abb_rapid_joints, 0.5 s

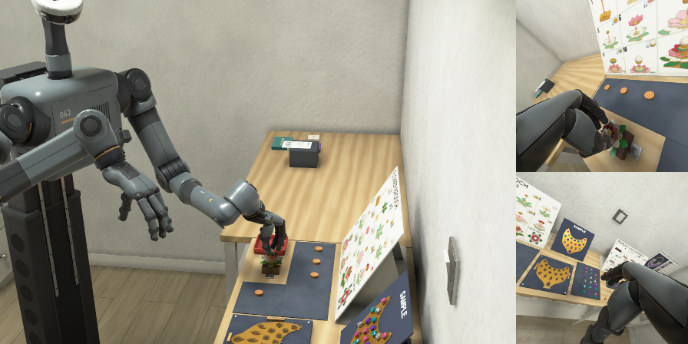R joints 31 67 -17 131 54 -90 52, 540 -239 357, 0 0 -100, 100 0 0, 96, tips 17 -13 122, 29 106 123, 6 107 125, -18 107 121. L joints 20 9 -23 83 -20 -108 103, 552 246 68, -1 -1 -100, -12 -99 1, 19, tips 17 -29 123, 25 -65 125, 6 -65 124, -13 -40 66. Torso joints 738. Base. Camera 1413 -1120 967, -51 77 -38, 84 55 -2
T_ROB_R: MoveAbsJ [30.6,66.8,-17.3,131.1,53.8,-90.0,52.1], vmax, fine, tool0;
T_ROB_R: g_MoveTo 96.0;
T_ROB_R: Set_thumb [16.9,-12.7,121.9];
T_ROB_R: Set_index [29.1,106.0,123.5];
T_ROB_R: Set_middle [5.6,107.0,124.6];
T_ROB_R: Set_ring [-18.0,106.8,121.1];
T_ROB_L: MoveAbsJ [19.5,9.0,-23.0,83.0,-19.5,-107.7,102.5], vmax, fine, tool0;
T_ROB_L: g_MoveTo 19.4;
T_ROB_L: Set_thumb [16.7,-28.9,123.5];
T_ROB_L: Set_index [25.1,-64.8,124.7];
T_ROB_L: Set_middle [5.6,-64.7,124.2];
T_ROB_L: Set_ring [-13.1,-40.3,66.4];
Set_torso [738.3];
Set_base [0.0,0.0,0.0];

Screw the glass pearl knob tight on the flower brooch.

T_ROB_R: MoveAbsJ [30.6,66.7,-17.5,131.1,53.7,-90.0,52.3], vmax, fine, tool0;
T_ROB_L: MoveAbsJ [35.4,-10.1,8.1,57.3,-38.5,-114.9,126.7], vmax, fine, tool0;
T_ROB_L: g_MoveTo 19.8;
T_ROB_L: Set_thumb [16.7,-28.2,123.5];
T_ROB_L: Set_index [25.5,-64.7,124.7];
T_ROB_L: Set_ring [-13.2,-40.3,66.5];
Set_base [0.0,0.1,0.0];
